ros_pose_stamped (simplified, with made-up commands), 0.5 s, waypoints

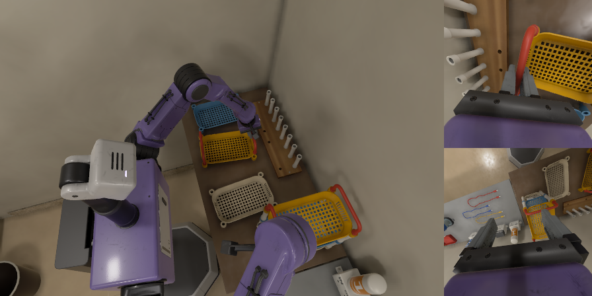R 390 -167 1398, 0 0 -100, 0 100 0, 94. L 512 409 960, 26 0 -97, -97 0 -26, 16. Base. Camera 292 -225 2051, 5 47 -88, 99 -15 -2
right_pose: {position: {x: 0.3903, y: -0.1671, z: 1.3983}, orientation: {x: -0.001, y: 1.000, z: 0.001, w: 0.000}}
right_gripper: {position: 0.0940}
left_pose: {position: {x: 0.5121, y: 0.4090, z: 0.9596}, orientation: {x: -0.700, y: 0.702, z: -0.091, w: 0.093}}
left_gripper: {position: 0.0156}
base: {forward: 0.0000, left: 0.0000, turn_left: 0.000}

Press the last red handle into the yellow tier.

right_pose: {position: {x: 0.3900, y: -0.1667, z: 1.3984}, orientation: {x: -0.001, y: 1.000, z: 0.001, w: 0.000}}
left_pose: {position: {x: 0.5135, y: 0.4100, z: 0.9332}, orientation: {x: -0.700, y: 0.702, z: -0.090, w: 0.096}}
left_gripper: {position: 0.0005}
base: {forward: -0.0001, left: 0.0000, turn_left: 0.000}
